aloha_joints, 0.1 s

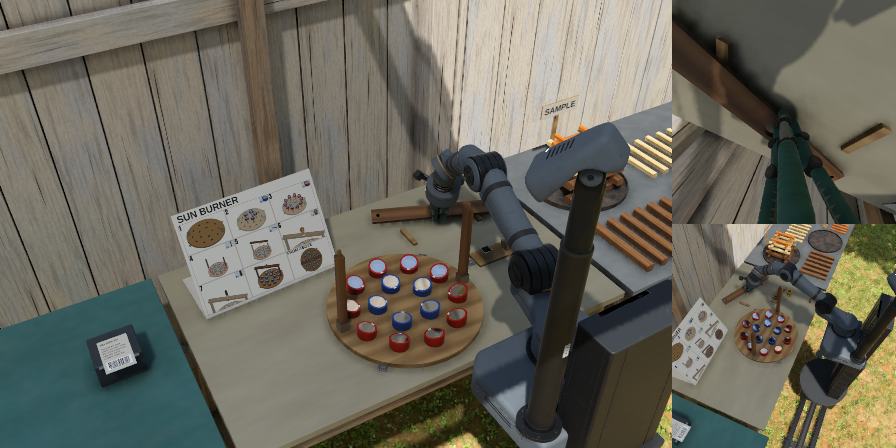R joints 15 -5 63 63 -24 36 106, 792 -187 25, 36 -20 -91, -83 37 -41, 14. Torso joints 749. Base. Camera -665 893 1409, 71 -35 -62, -47 -88 -4
[0.269, -0.090, 1.106, 1.097, -0.422, 0.634, 1.856, 0.11, 0.749, 0.000, 0.000, 0.000]

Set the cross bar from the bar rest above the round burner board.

[0.270, -0.091, 1.042, 1.102, -0.419, 0.697, 1.814, 0.00, 0.749, 0.000, 0.000, 0.000]
